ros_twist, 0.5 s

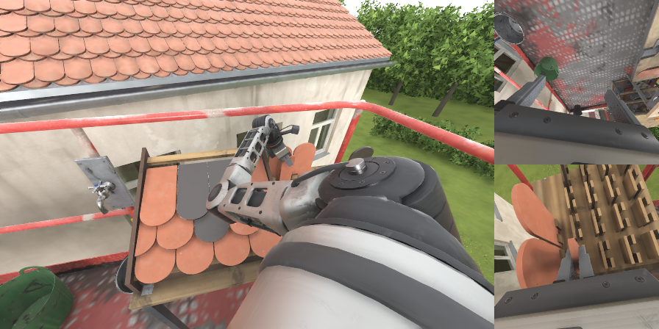R 281 -608 189, -38 -43 -82, -75 67 0, 9. L 365 425 402, 29 25 -93, -36 92 14, 110. Base. Head -53 37. Camera 92 -69 592, 48 -64 -61, -80 -60 0

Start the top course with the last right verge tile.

right_twist: {linear: {x: 0.000, y: 0.000, z: 0.076}, angular: {x: 0.00, y: 0.00, z: 0.00}}
right_gripper: {position: 0.000}
left_twist: {linear: {x: 0.000, y: 0.000, z: 0.000}, angular: {x: 0.00, y: 0.00, z: 0.00}}
left_gripper: {position: 0.110}
cmd_vel: {linear: {x: 0.000, y: 0.000}, angular: {z: 0.000}}
head: {pan: 0.00, tilt: 0.00}
